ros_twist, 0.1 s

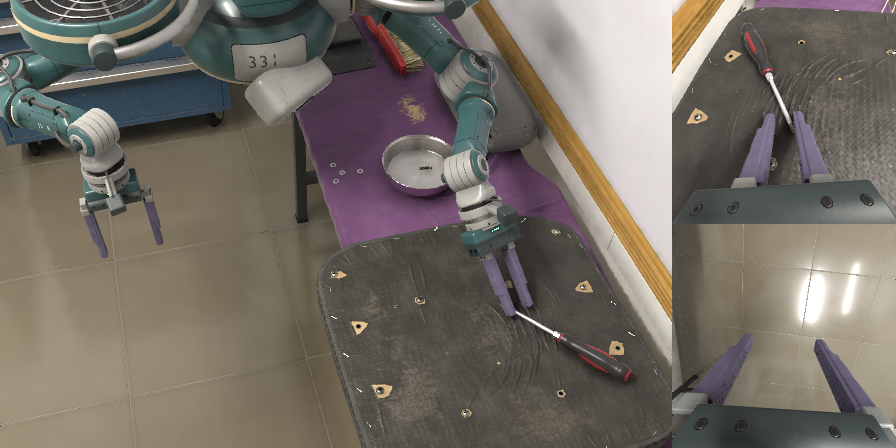R 300 -280 106, 10 5 -99, 2 -100 -5, 80. L 560 302 85, 70 21 -68, 29 -96 0, 23. Camera 1253 -187 1170, -64 17 -75, 25 97 1

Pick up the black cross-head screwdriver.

right_twist: {linear: {x: 0.000, y: 0.000, z: 0.000}, angular: {x: 0.00, y: 0.00, z: 0.00}}
right_gripper: {position: 0.080}
left_twist: {linear: {x: -0.032, y: 0.074, z: -0.003}, angular: {x: -0.05, y: 0.02, z: 0.03}}
left_gripper: {position: 0.023}
